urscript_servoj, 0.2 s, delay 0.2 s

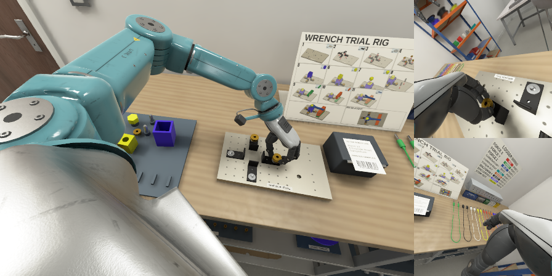R joints 145 50 -123 99 94 -65 46, 537 -279 345, 1 1 -100, 100 0 1, 96, tips 15 -12 123, 21 106 124, 4 106 125. L joints 92 49 -109 94 119 -38 -53, 481 172 44, 1 -4 -100, -21 98 -4, 19, tips 16 -29 124, 24 -63 125, 6 -63 125. Torso joints 344. Base. Head 50 50. Camera 105 59 516, 42 49 -76, 76 -65 0
servoj([2.5250, 0.8792, -2.1531, 1.7364, 1.6407, -1.1312, 0.8087]) # right
rq_move(0) # right
set_thumb([0.015, -0.012, 0.123]) # right
set_index([0.021, 0.106, 0.124]) # right
set_middle([0.004, 0.106, 0.125]) # right
servoj([1.5978, 0.8574, -1.8990, 1.6379, 2.0698, -0.6654, -0.9202]) # left
rq_move(205) # left
set_thumb([0.016, -0.029, 0.124]) # left
set_index([0.024, -0.063, 0.125]) # left
set_middle([0.006, -0.063, 0.125]) # left
set_torso([0.344])
set_base([0.000, 0.000, 0.0000])
set_head([0.8683, 0.8667])

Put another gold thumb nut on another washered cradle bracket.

servoj([2.5203, 0.8799, -2.1560, 1.7386, 1.6368, -1.1262, 0.8113]) # right
servoj([1.4864, 0.5574, -1.7220, 1.1236, 2.2434, -1.3824, -1.7983]) # left
rq_move(245) # left
set_thumb([0.017, -0.051, 0.116]) # left
set_index([0.022, -0.052, 0.121]) # left
set_middle([0.006, -0.055, 0.121]) # left
set_torso([0.346])
set_base([0.000, 0.000, 0.0001])
set_head([0.8661, 0.8662])
